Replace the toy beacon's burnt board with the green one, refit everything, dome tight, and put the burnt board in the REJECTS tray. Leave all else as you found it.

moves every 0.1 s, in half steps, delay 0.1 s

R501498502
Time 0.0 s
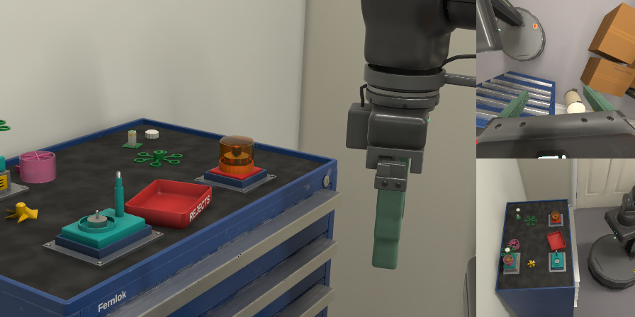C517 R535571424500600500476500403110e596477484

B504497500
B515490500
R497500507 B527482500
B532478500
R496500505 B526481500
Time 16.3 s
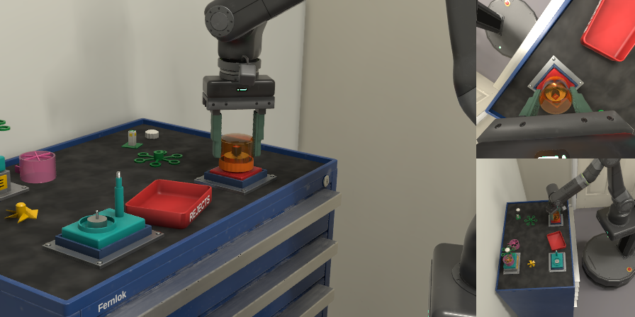C517 R500598569500600500405500468056e562482531

R500498500502390499500
R501498502500392500500
R501500502500392500500
R500500500501392502500
R502500499501390502500
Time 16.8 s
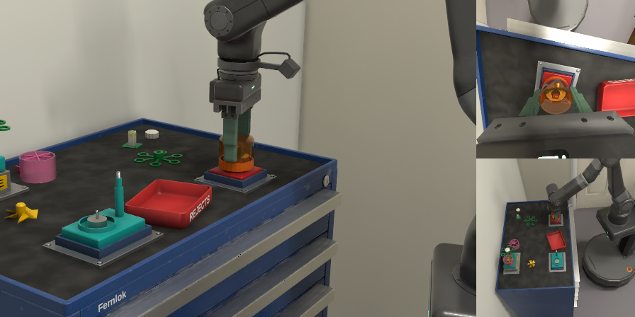C517 R500598569500600500490500401056e562482531

R502498499500390500500
R502498499502392499500
R500500500501392502500
R500500500501392502500
R500498500500392500500
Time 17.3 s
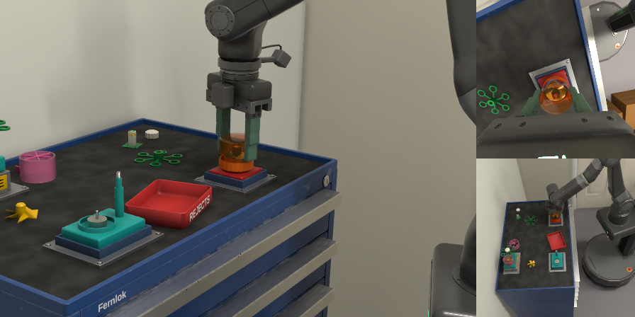C517 R500598569500600500574500433056e562482531

R500498500501390502500
R502500499501390502500
R502498499501392502500
R502498499500392500500
R502500499500392500500
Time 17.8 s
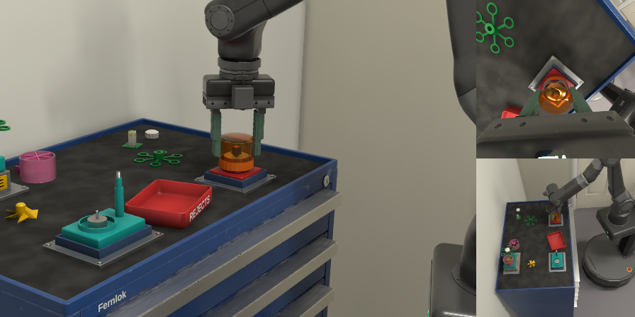C517 R500598569500600500592500539056e562482531

R502500499500392500500
R502498499501398502510
R502498499501436502509
hold
hold
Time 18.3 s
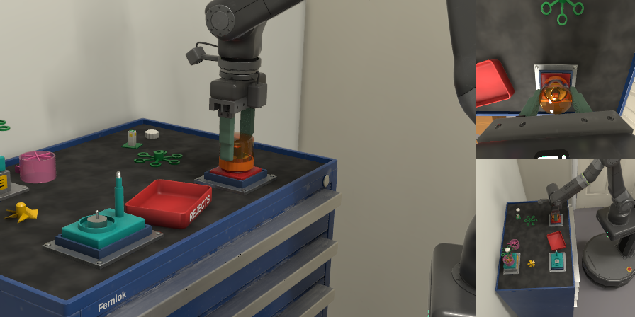C517 R500597569500600500546500589056e562482531

hold
hold
R503500501500506500500
R503500501500530500500
R502500499500558500500
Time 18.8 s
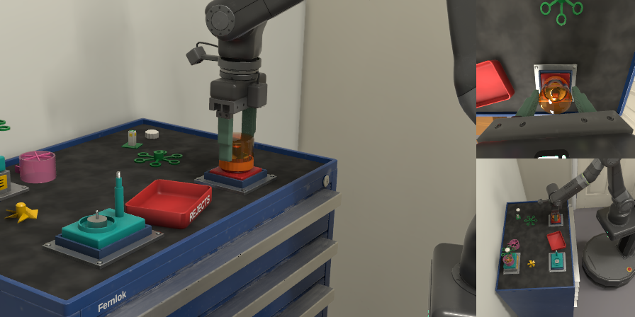C517 R500598570500600500550500587065e562482531

R502498499498580501500
R502498499498594501500
R502498499500598500500
R502500499500598500500
R502500499500600500500
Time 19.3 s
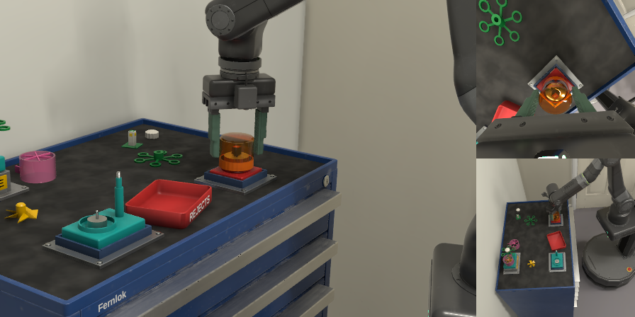C517 R500598569500600500597500523065e562482531

R502498499500600500500
R502498499500598500500
R502498499500596500500
R502500499500588500500
R502500499500572500500
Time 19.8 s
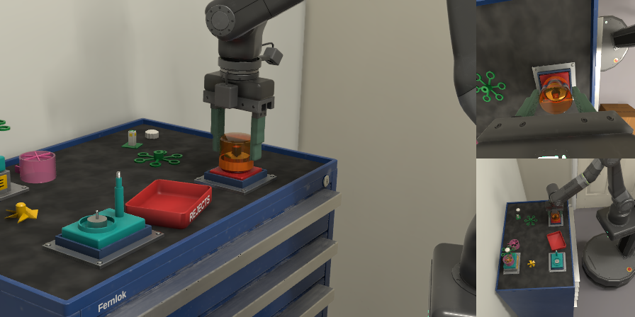C517 R500598569500600500571500430065e562482531

R502498499500542500500
hold
hold
R503500501500500500460
R503500501500500500460
R502498499500500500460
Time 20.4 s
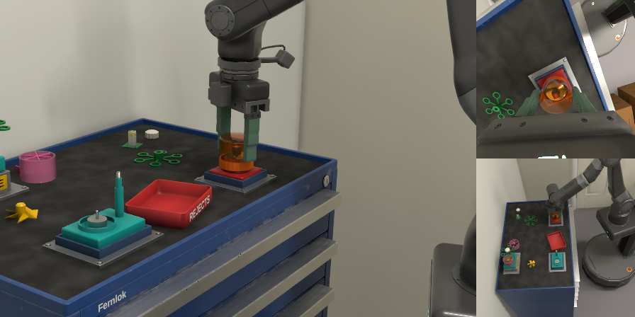C517 R500598570500600500557500418065e562482531

hold
hold
R502500499500500500490
R502500499500500500490
R502500499500500500490
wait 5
R502500499500470500500
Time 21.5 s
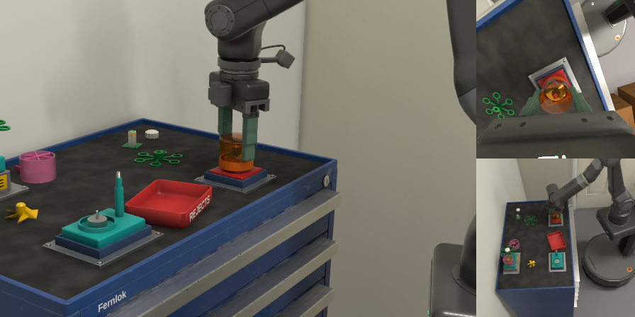C517 R500597569500600500557500418056e562482531

R502498499500436500500
R502498499500416500500
R501498502500408500500
R501498502500402500500
R502498499500400500500
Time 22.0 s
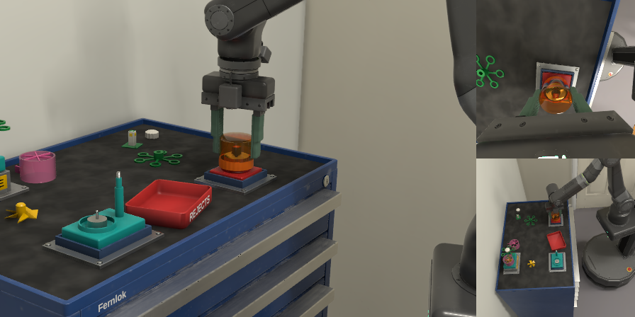C517 R500597570500600500598500481056e562482531

R502498499500402500500
R502498499500402500500
R502498499500400500500
R502498499500402500500
R502498499498412501500
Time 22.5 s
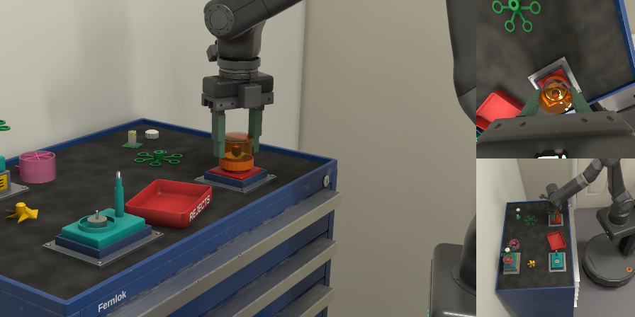C517 R500597570500600500579500562056e562482531

R502498499498428501500
R502494499501458502500
R502490499
R502492499
hold
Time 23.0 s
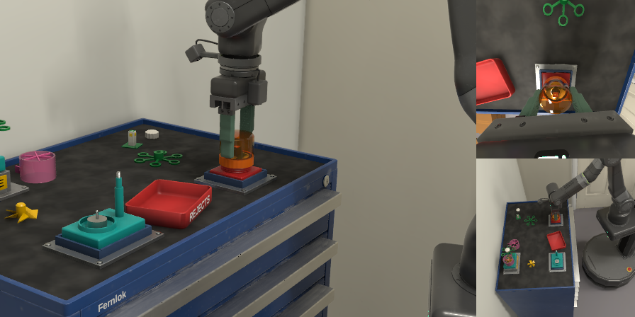C517 R500596569500600500545500589056e563481531

hold
hold
R502464499
R505436504500502500500
R524448525500514500500
R541480550500526500500
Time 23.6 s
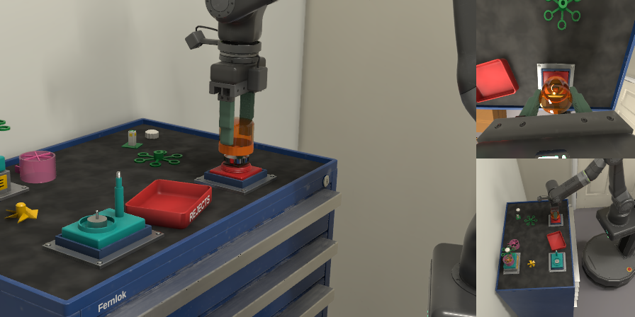C517 R501588571499600500547500588056e569479530

R548504564499536498500
R549518566500542500500
R546534561500542500500
R542546551502542499500
R529554536502538499500
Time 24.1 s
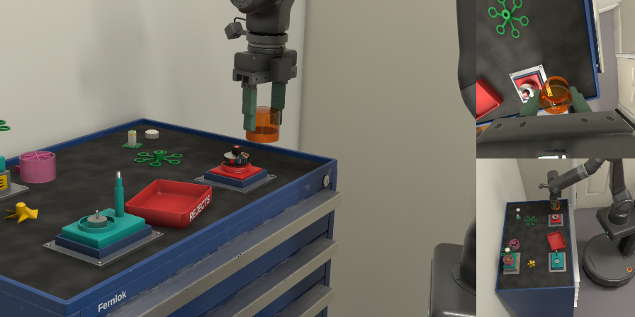C517 R513592587499600499576501565056e569480537

R518554519502530499500
R509546506500518500500
R503532501501506502512
R502516499
hold
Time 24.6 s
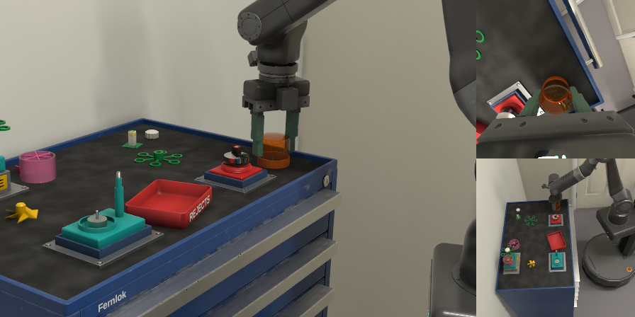C517 R517604591500600500587500550056e564483542

hold
hold
hold
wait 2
R501458497
R497422492500502500484
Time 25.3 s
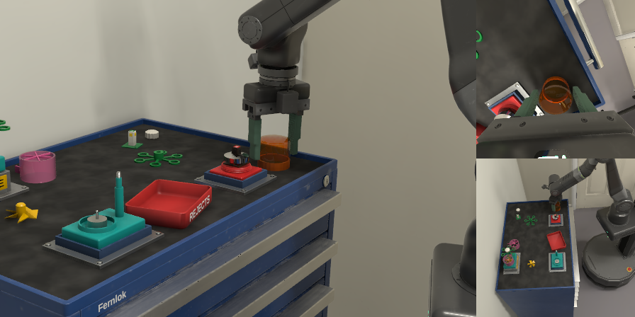C517 R517604591500600500587500550068e566482541

R481424469500520500500
R459448443500538500500
R447474425500550500500
R443494420500554500500
R451510432498552501500
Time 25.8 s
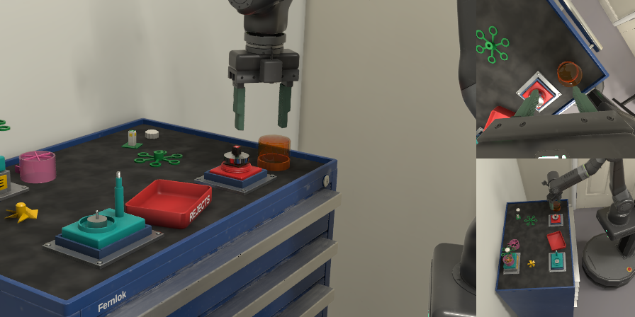C517 R509589581500600501596500527058e570479533

R463518450498546501500
R481518472498528501500
R496512491
hold
R503500501
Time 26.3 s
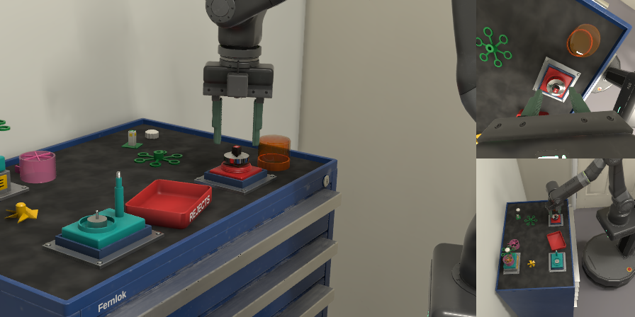C517 R500593569500600500600500495052e565481530

hold
hold
R500526500
R502548499500500500484
R502536499
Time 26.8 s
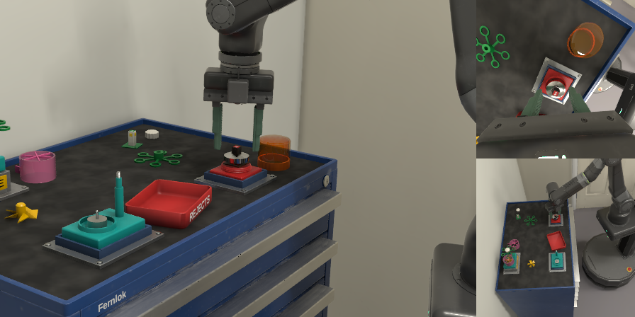C517 R500597570500600500600500495052e564481531

hold
hold
hold
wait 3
R502486499
R502474499
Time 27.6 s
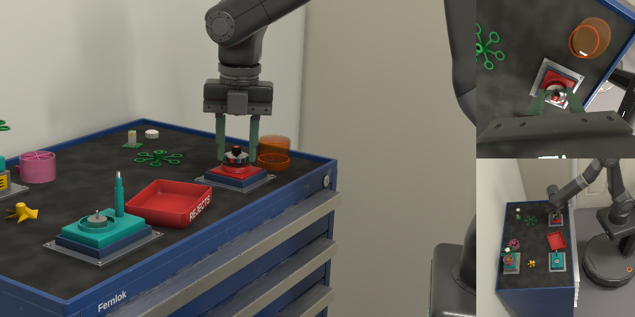C517 R500600569500600500600500495041e562482532

R502460499
R501452504
R498450536500498500500
R497458570500494500500
R496476594500494500500
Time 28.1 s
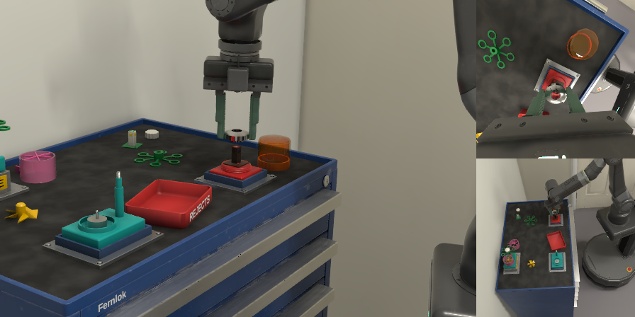C517 R499588575499600500600501496041e565481533

R495500603502494499500
R494530591502494499500
R495558571500496500500
R498580540
R501586512501498502500
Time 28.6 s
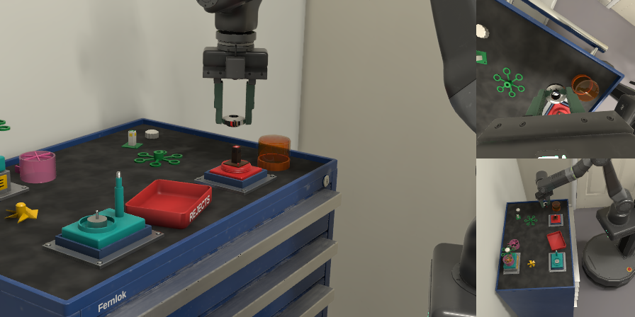C517 R498595598500600499600500501041e555488546

R503566498
R502538496503500501512
R502514496
R502502496500500500500
hold
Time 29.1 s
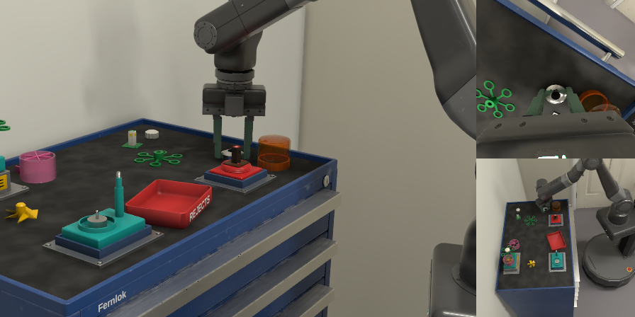C517 R498608599500600500600500502053e551491549

hold
hold
R502478499
R502456499
R502436499
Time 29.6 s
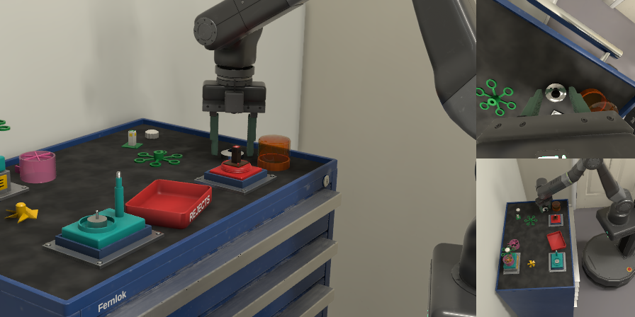C517 R498604599500600500600500502053e553490547

R503426493500502500472
R503436469500514500500
R506456441500528500500
R506474421500538500500
R508486415500542500500
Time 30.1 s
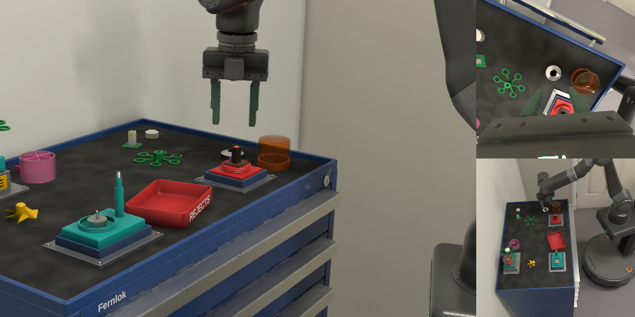C517 R499590588500600500599500483038e561483538

R507494418500544500500
R505498426498544501500
R504504442498540501500
R505508461499534498500
R504506481499520498500
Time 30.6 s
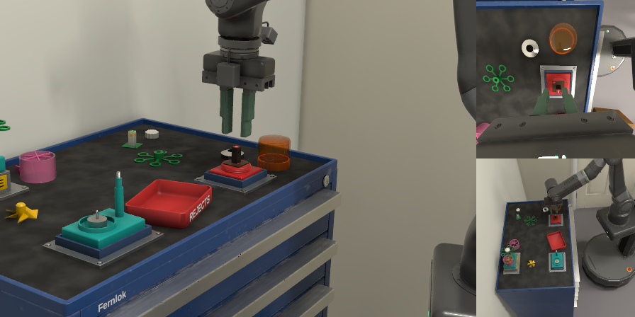C517 R500590571500600501586501449025e566480531

R503502493
hold
hold
R500518500
R500538500
R502542499
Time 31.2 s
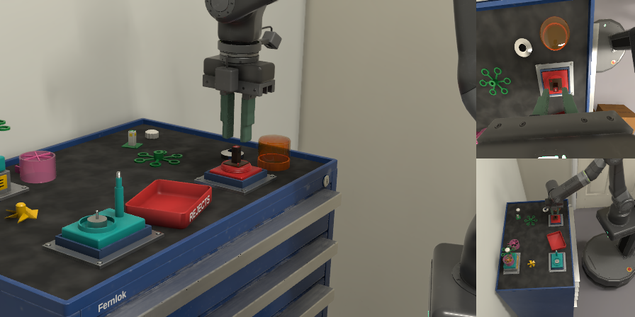C517 R500592570500600500583500445025e565480530

R502532499
R502516499
hold
hold
R502498499501500502483
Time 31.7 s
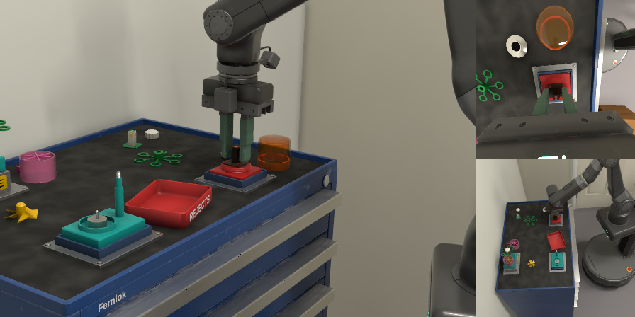C517 R500599569500600500583500445025e561482532

hold
hold
hold
hold
hold
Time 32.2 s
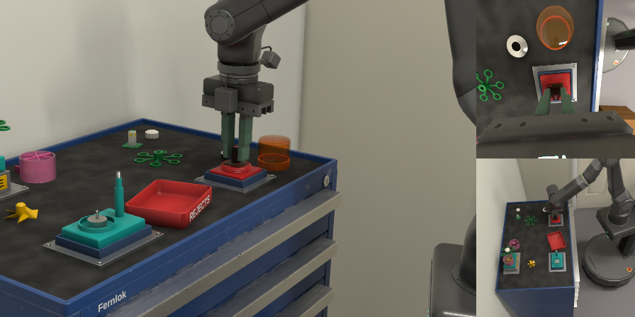C517 R500599569500600501583500445011e561482531

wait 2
R503486501
R499474496
R488470475500498500500
R472472451500496500500
R458482432500494500500
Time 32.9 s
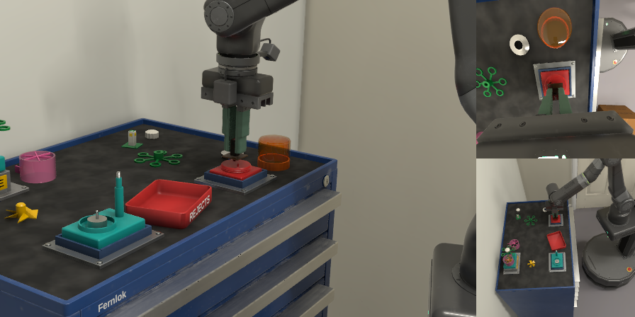C517 R497594566500600501584501446011e563481529

R450494420500494500500
R447500415498494501500
R447504415498494501500
R449506418498494501500
R454508422498494501500
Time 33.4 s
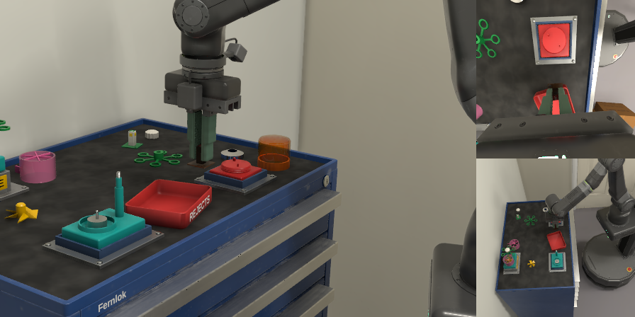C517 R483594544500600501587500451011e556483521

R463510438
R474512458500496500500
R488508479
hold
hold
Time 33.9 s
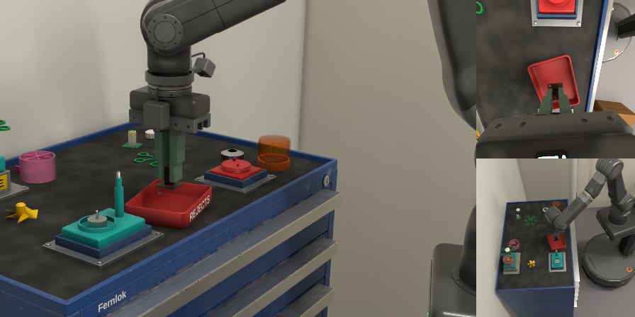C517 R475596532500600501589500454011e551486517

hold
hold
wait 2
R504498502
hold
hold
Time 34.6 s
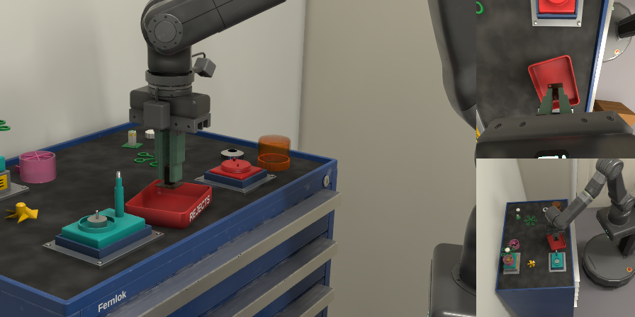C517 R475596532500600500589500454011e551486517

hold
R503526501
R503550501
R502548499
R502530499500500500514
R503514501
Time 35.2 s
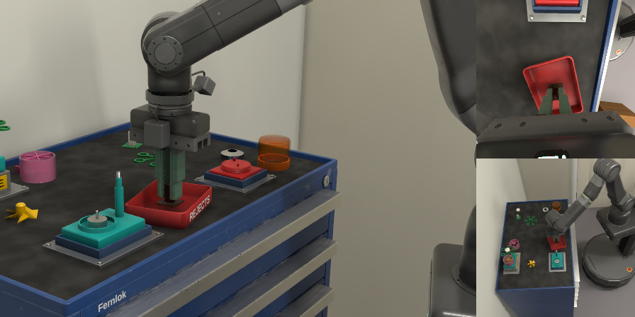C517 R475604532500600500589500454011e547488517

hold
hold
hold
hold
R502470499
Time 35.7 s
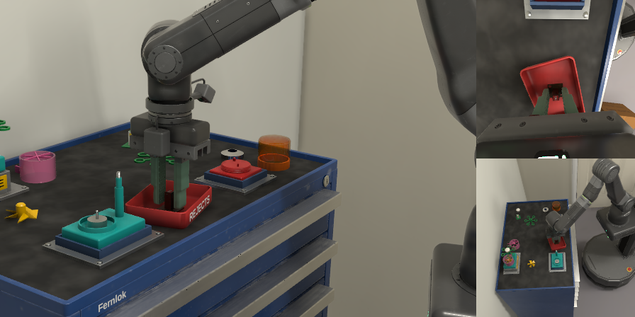C517 R475606532500600500589500454025e546489517

R500444507
R491446540
R480464577500498500500
R472482597500494500500
R469492603500492500500
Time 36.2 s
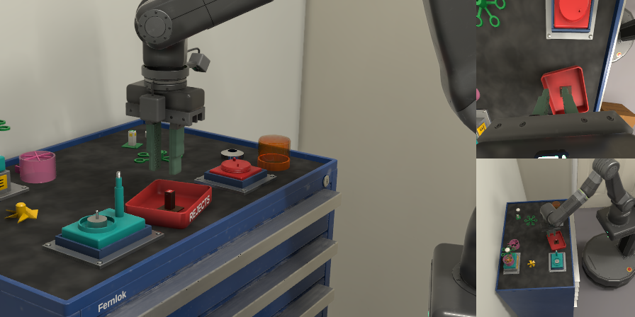C517 R472595544500600500589500455025e548487521

R470498605500492500500
R470500605500494500500
R472500604501494502500
R470500602501492502500
R470500602500492500500
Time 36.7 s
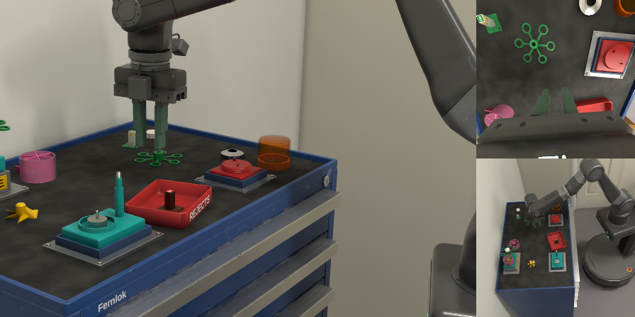C517 R462595576500600500593500462025e537497537

R469502603500494500500
R469502603501492502500
R470500602503492501500
R471500600503494501500
R470504595501494502500
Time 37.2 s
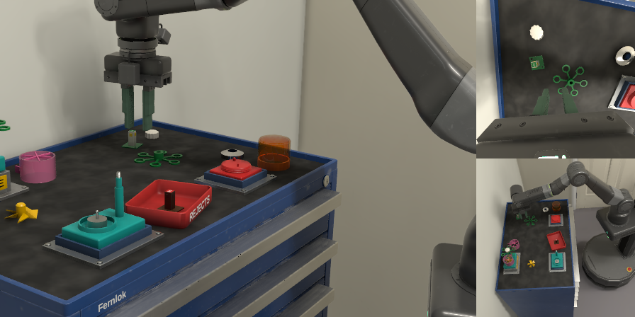C517 R454596604500600500595500468025e527512553

R477508576500494500500
R486512553500496500500
R494506526
hold
hold
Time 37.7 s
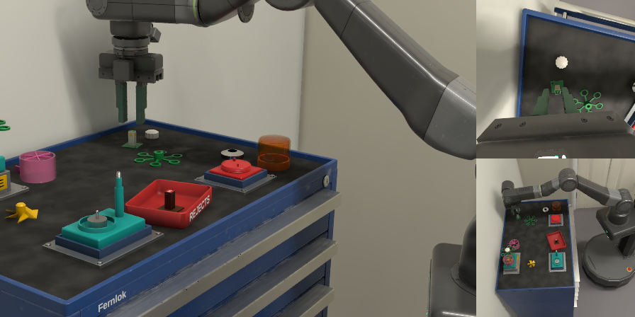C517 R450598618500600500596500471025e522522561

hold
R501500497
hold
R499498496
R501498494
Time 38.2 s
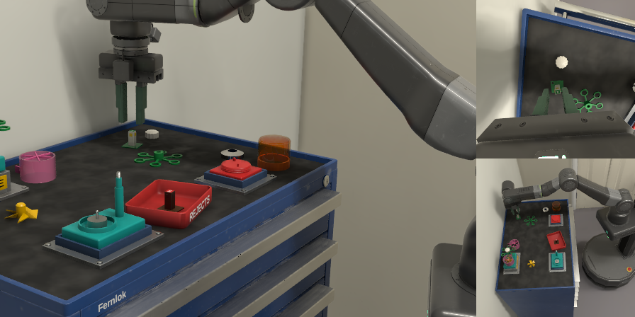C517 R450598617500600500596500471025e522522561

hold
hold
hold
R503508493
R505520487500498500500
R505536489
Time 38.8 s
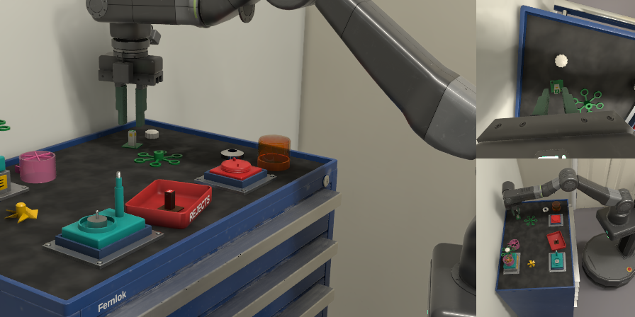C517 R450601616500600500596500472025e522522560

R502544496
R502530499
hold
hold
R503498498501500502483
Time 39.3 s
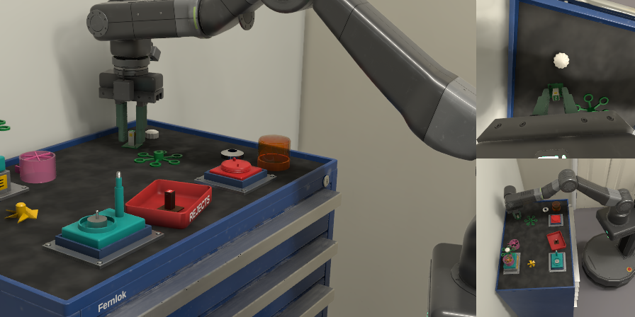C517 R450607615500600500596500472025e521523560

hold
hold
hold
hold
hold
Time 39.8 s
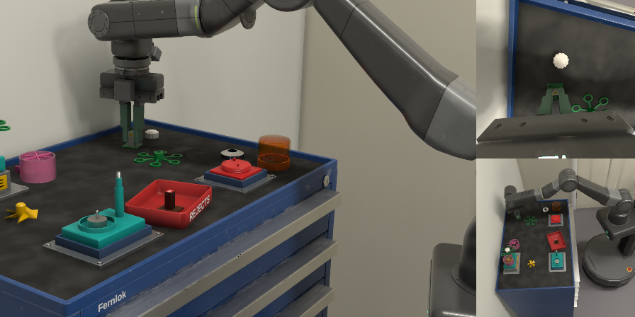C517 R450607615499600500596501472011e521523560

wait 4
R502496499
hold
hold
hold
R502486499
R505472497
R521456481500502500500
R538446464500506500500
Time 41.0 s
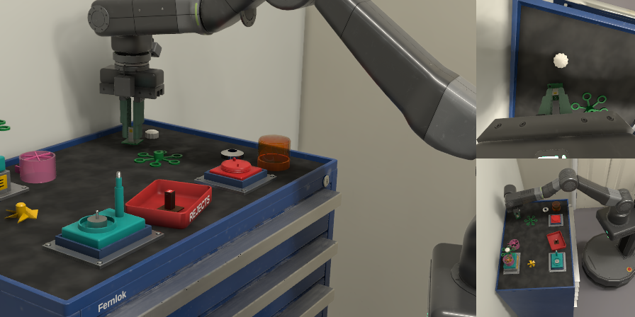C517 R451603615499600500596501472011e524519559

R558454446500510500500
R571474434499512498500
R577488428499512498500
R577492428500512500500
R577494428500514500500
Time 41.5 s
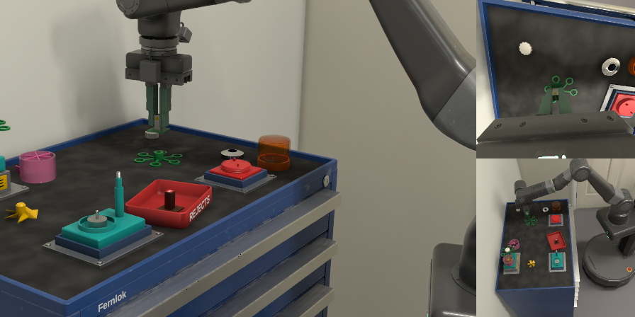C517 R468595599499600500593501463011e539498547

R577496428499514498500
R577496428499512498500
R578496430500512500500
R576496431500514500500
R571500437499514498500
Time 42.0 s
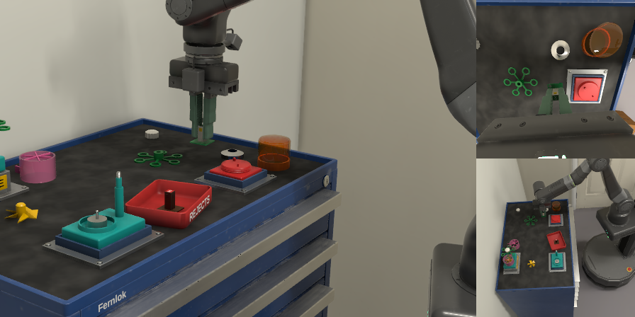C517 R487594581499600500588501452011e553487537

R556504450499510498500
R538508464500506500500
R519506482
hold
R500498500499500498500
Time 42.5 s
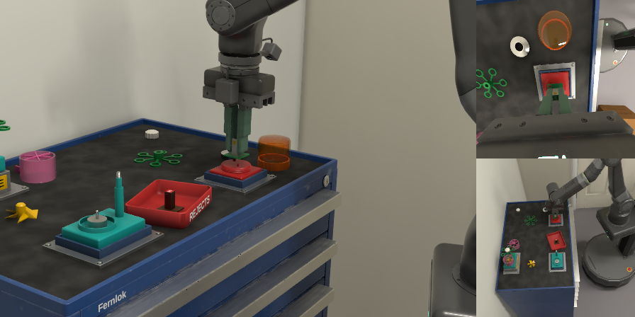C517 R500596569499600500584501445011e564481531

R502498499
hold
R502500499
R500504500
R501510502
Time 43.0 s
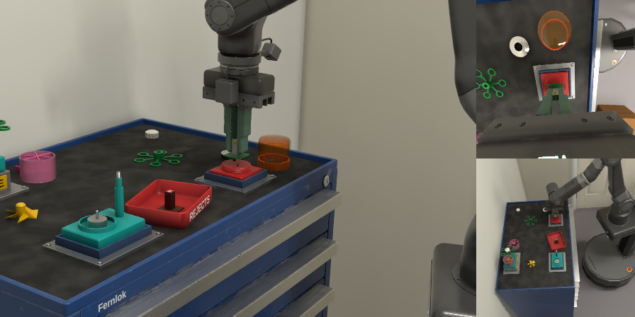C517 R500596569500600500584500445011e563481531

R503512501
R502510499
R502508499
R502508499
R502506499
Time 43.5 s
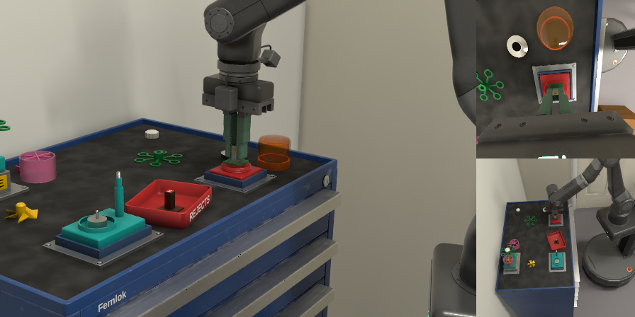C517 R500599570500600500584500445011e561482532

hold
hold
R502500499500500500514
hold
hold
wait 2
